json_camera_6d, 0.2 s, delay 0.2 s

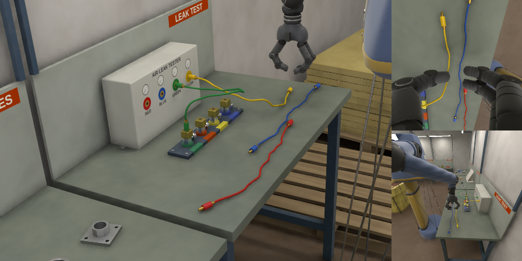R 344 -213 1999, 6 90 43, 87 17 -47, 25, tips 0 -25 158, 15 22 160, -15 23 160. Base. Camera 852, -7 -90 -44
{"arm": {"position": [0.344, -0.213, 1.999], "rotation": [0.491, -0.396, 0.776, 0.869, 0.165, -0.466], "gripper": 0.025, "thumb": [0.000, -0.025, 0.158], "index": [0.015, 0.022, 0.160], "middle": [-0.015, 0.023, 0.160]}, "base": [0.000, 0.000, 0.000]}

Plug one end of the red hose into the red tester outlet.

{"arm": {"position": [0.315, -0.176, 1.888], "rotation": [0.521, -0.382, 0.763, 0.851, 0.172, -0.495], "gripper": 0.025, "thumb": [0.000, -0.025, 0.158], "index": [0.015, 0.023, 0.160], "middle": [-0.015, 0.023, 0.159]}, "base": [0.000, 0.000, 0.000]}
